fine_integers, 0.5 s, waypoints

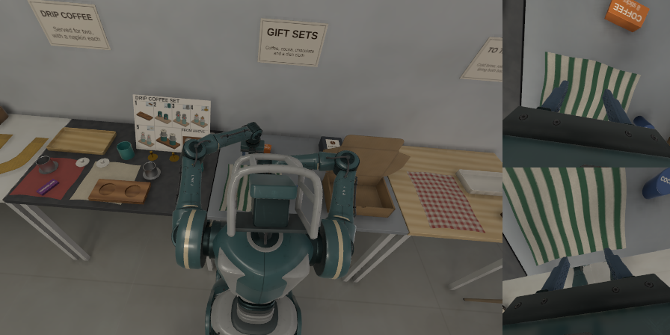R 384 -1 123, 7 0 -100, -1 -100 0, 65. L 593 49 130, 19 0 -98, -1 -100 0, 65. Base. Camera -302 57 1058, 66 -1 -75, 5 -100 5
38422,-121,12314,-31356,169,-1168,6537,59263,4936,13024,31270,-179,2964,6457,0,0,0

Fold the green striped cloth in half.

37428,2825,4072,-31325,175,-1321,6537,60677,2240,4417,31229,-283,3302,6457,15,7,0
